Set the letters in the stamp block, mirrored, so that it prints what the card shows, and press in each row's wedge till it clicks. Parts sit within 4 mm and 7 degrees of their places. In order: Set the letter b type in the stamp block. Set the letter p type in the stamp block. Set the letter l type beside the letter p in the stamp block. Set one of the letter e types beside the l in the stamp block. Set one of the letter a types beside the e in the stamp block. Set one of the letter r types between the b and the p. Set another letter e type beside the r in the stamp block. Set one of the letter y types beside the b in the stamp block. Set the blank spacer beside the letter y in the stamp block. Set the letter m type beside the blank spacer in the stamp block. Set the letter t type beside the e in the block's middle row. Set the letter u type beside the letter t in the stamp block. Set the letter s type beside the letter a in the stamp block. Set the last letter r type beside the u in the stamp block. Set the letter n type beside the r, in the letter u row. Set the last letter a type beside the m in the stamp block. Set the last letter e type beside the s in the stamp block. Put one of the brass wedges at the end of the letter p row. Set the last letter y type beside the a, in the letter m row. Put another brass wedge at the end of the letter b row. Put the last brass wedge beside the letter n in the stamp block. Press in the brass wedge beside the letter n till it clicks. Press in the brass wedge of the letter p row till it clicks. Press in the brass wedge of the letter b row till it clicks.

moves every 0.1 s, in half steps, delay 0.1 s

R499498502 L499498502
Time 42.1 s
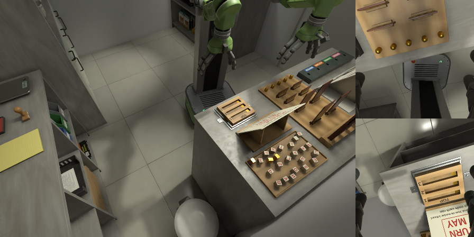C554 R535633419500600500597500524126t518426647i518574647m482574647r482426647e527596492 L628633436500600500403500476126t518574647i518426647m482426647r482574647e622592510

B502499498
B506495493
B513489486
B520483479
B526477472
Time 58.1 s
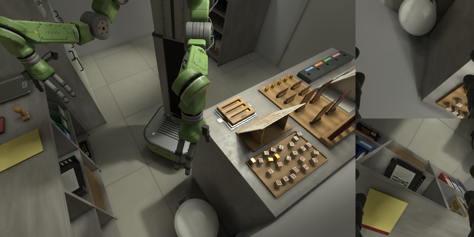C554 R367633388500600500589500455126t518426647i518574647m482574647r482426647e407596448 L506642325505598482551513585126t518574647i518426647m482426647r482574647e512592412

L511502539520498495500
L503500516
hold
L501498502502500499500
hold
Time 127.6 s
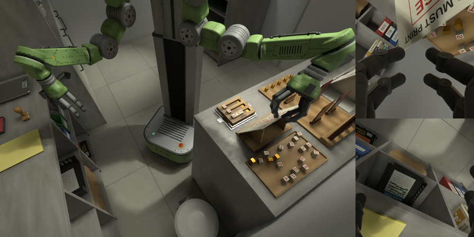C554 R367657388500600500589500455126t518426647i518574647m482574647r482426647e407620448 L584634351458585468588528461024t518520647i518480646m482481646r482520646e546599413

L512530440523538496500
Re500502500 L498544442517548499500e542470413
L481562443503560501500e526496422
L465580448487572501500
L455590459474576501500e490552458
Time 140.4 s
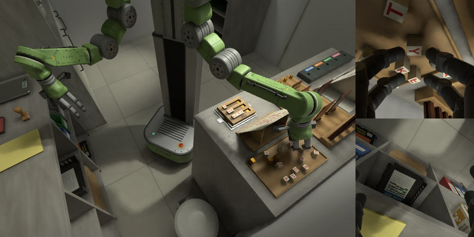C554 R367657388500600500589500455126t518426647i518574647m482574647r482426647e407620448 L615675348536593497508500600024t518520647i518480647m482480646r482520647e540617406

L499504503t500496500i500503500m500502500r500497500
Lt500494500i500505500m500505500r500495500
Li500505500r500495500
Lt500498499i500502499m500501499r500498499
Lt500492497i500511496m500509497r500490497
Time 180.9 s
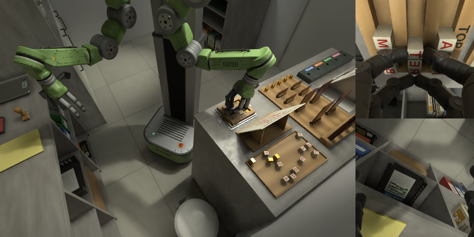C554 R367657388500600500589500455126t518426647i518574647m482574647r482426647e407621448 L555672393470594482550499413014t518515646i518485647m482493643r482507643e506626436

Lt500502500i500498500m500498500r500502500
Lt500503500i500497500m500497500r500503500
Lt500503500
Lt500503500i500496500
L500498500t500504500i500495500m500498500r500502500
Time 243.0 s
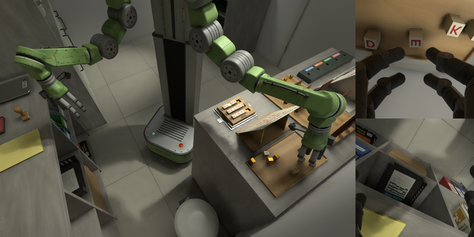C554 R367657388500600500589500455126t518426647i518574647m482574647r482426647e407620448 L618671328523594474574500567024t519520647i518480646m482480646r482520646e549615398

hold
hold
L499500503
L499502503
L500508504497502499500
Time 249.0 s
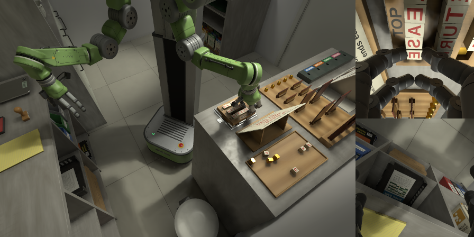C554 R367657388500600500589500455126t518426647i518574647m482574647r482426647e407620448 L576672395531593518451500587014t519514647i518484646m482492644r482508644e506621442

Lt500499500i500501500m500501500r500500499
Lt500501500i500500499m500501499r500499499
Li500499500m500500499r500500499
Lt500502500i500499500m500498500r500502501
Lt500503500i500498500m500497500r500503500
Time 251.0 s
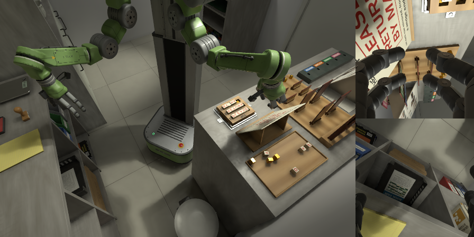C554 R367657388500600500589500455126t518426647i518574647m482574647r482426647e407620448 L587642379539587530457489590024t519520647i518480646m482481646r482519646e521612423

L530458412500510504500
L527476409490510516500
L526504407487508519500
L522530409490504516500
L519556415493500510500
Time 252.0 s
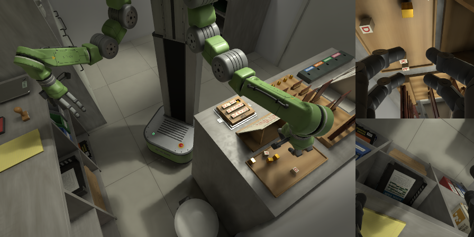C554 R367657388500600500589500455126t518426647i518574647m482574647r482426647e407620448 L597658336534591524461491592024t519520647i518480646m482480647r482520647e539606389

L487564499488496488500
L490542502492498493500
L495520504496498495500
L499506503
hold
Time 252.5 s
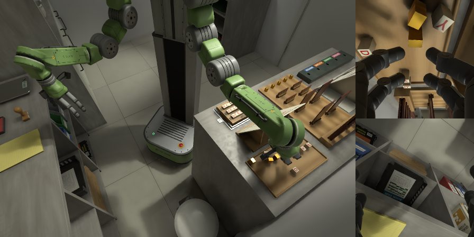C554 R367657388500600500589500455126t518426647i518574647m482574647r482426647e407620449 L595670335541589520457500591024t519520647i518480646m482480647r482520647e534615392

hold
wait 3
L497496503
hold
hold
hold
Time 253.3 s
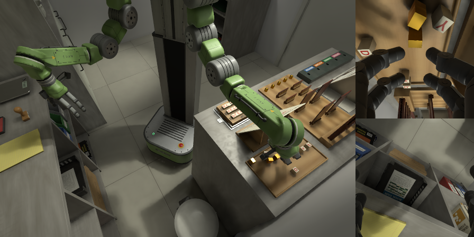C554 R367657388500600500589500455126t518426647i518574647m482574647r482426647e407620448 L594670335541589519458500591024t519520647i518480646m482480647r482520647e534615392

L502508504500502500500
L502518504500504500500
L502520504
L500516504
L499508503
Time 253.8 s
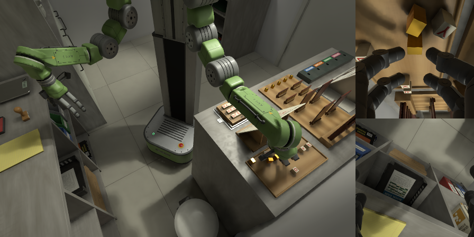C554 R367657388500600500589500455126t518426647i518574647m482574647r482426647e407620448 L595674335542589519459500591024t519520647i518480646m482480647r482520647e534616393

L499504503t500497500i500502500m500503500r500497500
Lt500495500i500505500m500505500r500495500
Lt500495500m500505500r500495500
Lt500498499i500502499m500503499r500497499
Lt500493497i500510496m500510496r500489496
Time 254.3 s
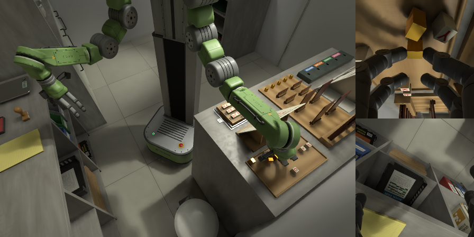C554 R367657388500600500589500455126t518426647i518574647m482574647r482426647e407620448 L595675335542589519459500591016t519516647i518484647m482484647r482515647e534617393

Lt500487494i500519492m500518492r500481492
L498496501t500483492i500524489m500522489r500478489
L498484501t500484493m500515493r500485492
L499468503t500484493m500514493r500486493
L502442504501500502500
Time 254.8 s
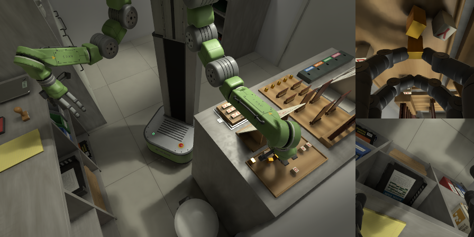C554 R367657388500600500589500455126t518426647i518574647m482574647r482426647e407620448 L595673335542589519459500591012t519514646i518486645m482494643r482505643e534616393

L502416505
L503396512504500505500
L502390523509502505500
L500392539510504502500t500485494i500521491m500513494r500487494
L495400557509504500500
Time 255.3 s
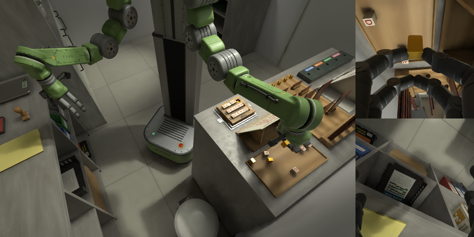C554 R367657388500600500589500455126t518426647i518574647m482574647r482426647e407620448 L595649339540589522461495592012t519514646i518486645m482494643r482505643e535608392

L491410572508502499500
L488424585508500494500t500486495i500520492m500511495r500489495
L488450589509500487500t500488495i500517493m500509496r500492496
L488480589512500483500t500490496i500515494m500506497r500494497
L487514592511496491500t500492497i500512496m500503499r500497499
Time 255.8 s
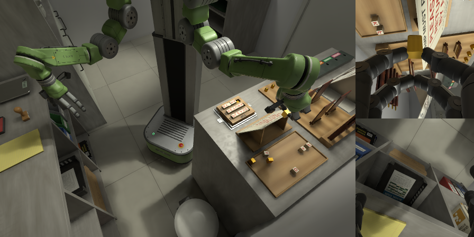C554 R367657388500600500589500455126t518426647i518574647m482574647r482426647e407620448 L593630359546585526463492592013t519514646i518485646m482494643r482505643e530604404

L483542593506492499500t500494498i500509497m500501500r500499500
L481562590499490507500t500495498i500507497m500499500r500501500
L478574587492490512500t500496499i500506498m500498501r500502501
L475580580488490512500t500497499i500505499m500497501r500503501
L470582575486490508500i500504499r500503501
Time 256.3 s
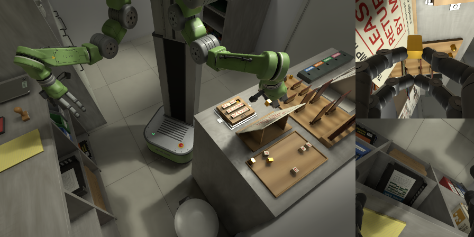C554 R367657388500600500589500455126t518426647i518574647m482574647r482426647e407620448 L587644383541586528457491590014t519515647i518485646m482492644r482507644e520612423

L468578565488490503500t500498499m500497501r500503501
L469568553490492498500i500503499r500503501
L477548537494496496500m500498501
L484530523497496497500t500496499i500506498m500501500r500499500
L493514510t500494498i500508497m500504499r500496498
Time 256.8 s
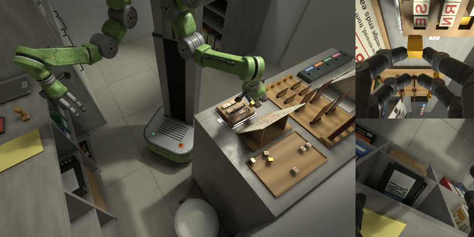C554 R366657388500600500589500455126t518426647i518574647m482574647r482426647e407620448 L580662396539589523451499587015t519515647i518484647m482489645r482511646e508619440

L500504504i500509497m500505498r500495498
Lt500494498
Lt500495498i500507498m500501500r500499500
Lt500496498i500505498m500498501r500502501
Lt500497499i500505499
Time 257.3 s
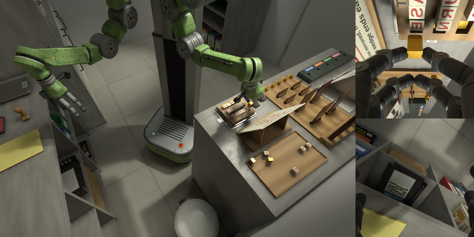C554 R367657388500600500589500455126t518426647i518574647m482574647r482426647e407620448 L579663397539589523450500587014t519515647i518485647m482492644r482507644e507619442

L500500500i500504499m500497501r500503501
hold
hold
Lt500497499i500504499
hold
hold
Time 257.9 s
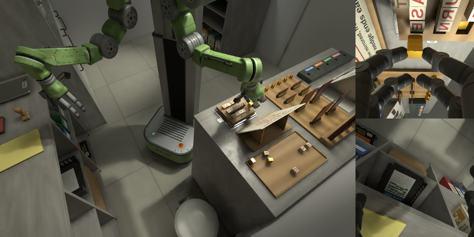C554 R367657388500600500589500455126t518426647i518574647m482574647r482426647e407620448 L579663397539589523450499587015t519515647i518484647m482489645r482510645e507619441

L499498503497500499500
L496500506
L496508506
L500518504
L501518502
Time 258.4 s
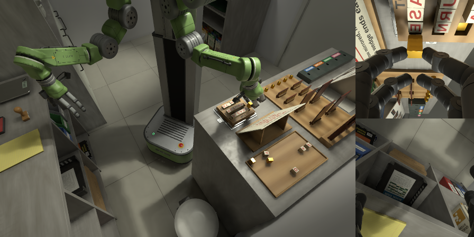C554 R366657388500600500589500455126t518426647i518574647m482574647r482426647e407620448 L579664397540589522450501587015t519515647i518484647m482489645r482510645e506619443

L501514502
L500512500
L501512502
L501512502
L501512502
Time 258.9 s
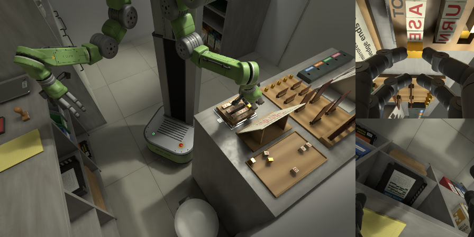C554 R367657388500600500589500455126t518426647i518574647m482574647r482426647e407620448 L579668397540589522450501587015t519515647i518484647m482489645r482510645e505620443

hold
hold
hold
L501500502t500499499i500502499
Lt500501500i500501500
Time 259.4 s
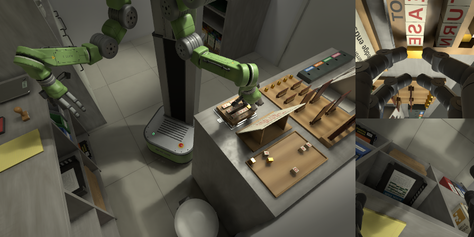C554 R367657388500600500589500455126t518426647i518574647m482574647r482426647e407620448 L579670397540589522450501587015t519515647i518484647m482489645r482510645e505621443

Li500499500m500499500r500501500
Lt500501500i500498500m500498500r500502500
Lt500502500i500497500m500497500r500503500
Lt500503500i500497500m500496500r500504500
Lm500495501r500505501
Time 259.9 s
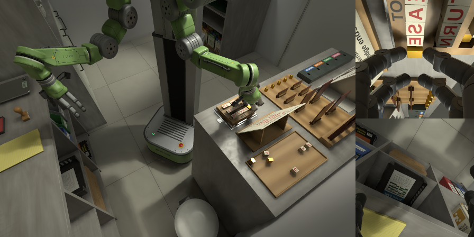C554 R366657388500600500589500455126t518426647i518574647m482574647r482426647e407620448 L579670397540589522450501587020t519517647i518482647m482487645r482512645e505621443

Lm500495501r500505501
Li500500499r500504501
hold
L501492502t500501500m500498501r500503501
L501480502i500499500e500504500
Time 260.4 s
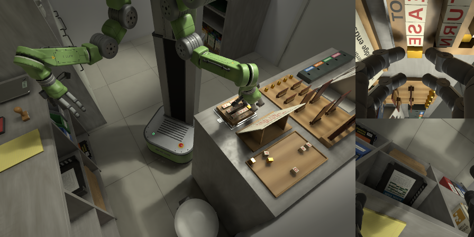C554 R366657388500600500589500455126t518426647i518574647m482574647r482426647e407620448 L579670397540589522450501587023t519519647i518481646m482482646r482518646e505621443

L505458498m500498500e507504490
L514432492500498500500r500501500e520494476
L528416479504492498500
L544416461509484496500
L553420443511480491500
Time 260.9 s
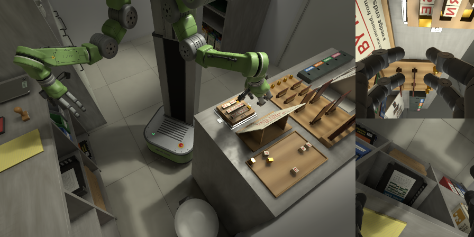C554 R366657388500600500589500455126t518426647i518574647m482574647r482426647e407620448 L583654394540588525447500585024t519520647i518480646m482480646r482520647e510619438

L556424431513478485500
L555434422512474483500
L552444415508472483500
L544462408503470488500
L536482400498468495500
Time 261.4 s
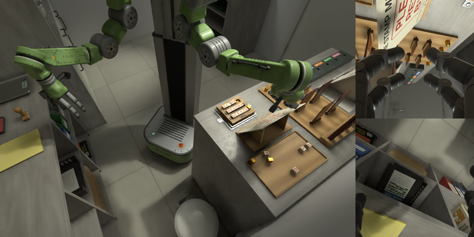C554 R367657388500600500589500455126t518426647i518574647m482574647r482426647e407620448 L598636373542579544428500569024t519520647i518480647m482480646r482520647e529607411

L523508400493464503500
L509530404492462510500e562438399
L492552414491460513500e555460409
L476572427489460514500
L460586446484462509500
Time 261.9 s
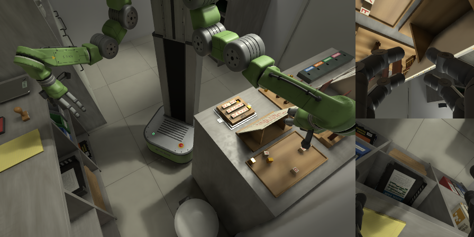C554 R367657388500600500589500455126t518426647i518574647m482574647r482426647e407620448 L600642348519583553408497539024t519520647i518480647m482480646r482520647e546590382

L449594466480466505500
L442598484478470501500
L443590500477476497500
L449574508479482496500
L465548509484488498500
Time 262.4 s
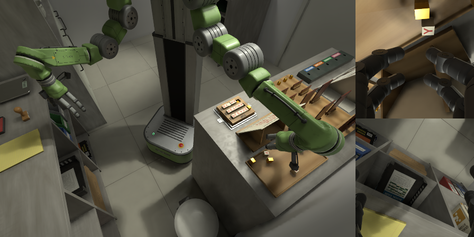C554 R367657388500600500589500455126t518426647i518574647m482574647r482426647e407620449 L586666341504591541401499512024t519520647i518480647m482480646r482520647e546595379

L481526506491492500500
hold
L498502501498500501500
hold
hold
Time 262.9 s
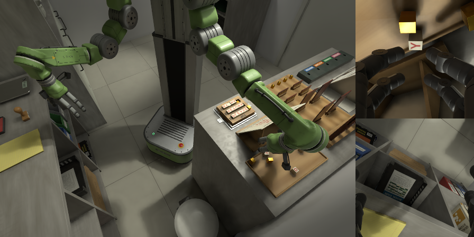C554 R367657388500600500589500455126t518426647i518574647m482574647r482426647e407620448 L583671341503593536400500508024t519520647i518480647m482480646r482520647e542601384

hold
hold
L498498505
hold
hold
L499496503
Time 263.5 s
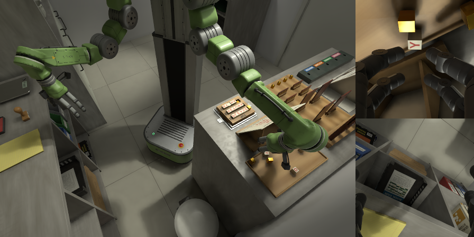C554 R367657388500600500589500455126t518426647i518574647m482574647r482426647e407620448 L582671341503593536400500508024t519520647i518480647m482480646r482520647e542601385

hold
L499500503
L499508503
L499514503
L499516503
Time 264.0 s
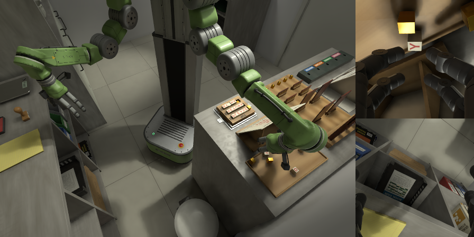C554 R367657388500600500589500455126t518426647i518574647m482574647r482426647e407620448 L582673341503593536400500508024t519520647i518480647m482480646r482520647e542601385

L499514503
L501510502
L499506503t500497500i500502500m500502500r500497500
L499500503t500494500i500505500m500505500r500495500
Lr500495500
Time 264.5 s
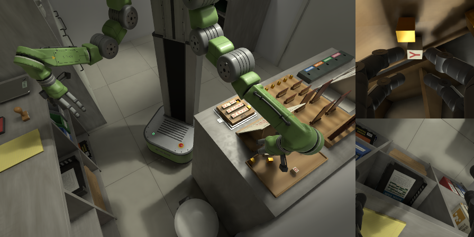C554 R367657388500600500589500455126t518426647i518574647m482574647r482426647e407620448 L582676341503593536400500508022t519519647i518481647m482481646r482519647e542603384

Li500504500m500504500r500496500
Lt500495498i500507498m500506498r500493498
L499486503t500489495i500515494m500514494r500485494
L499472503t500486494i500519492m500516493r500483492
L504452498502498499500t500489495i500515493m500509496r500490495
